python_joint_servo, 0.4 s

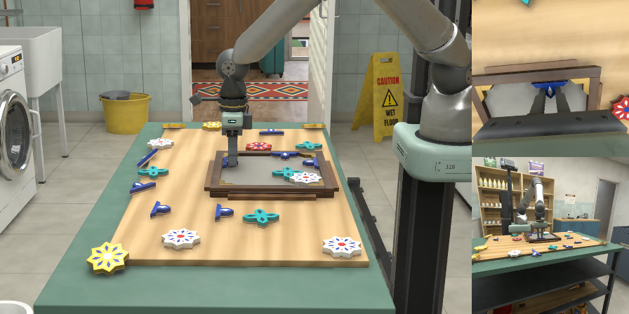R joints 61 42 -29 100 29 45 -15, 119 -529 45, 2 -1 -100, -100 0 -2, 19. Torso joints 511. Camera 1588 -478 529, -95 -3 -31, -3 100 -1
arm.servo_j([1.057, 0.737, -0.507, 1.750, 0.511, 0.777, -0.254])
arm.gripper.move(0.019)
torso.move(0.511)

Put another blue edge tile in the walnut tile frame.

arm.servo_j([1.058, 0.739, -0.506, 1.749, 0.512, 0.776, -0.254])
arm.gripper.move(0.034)
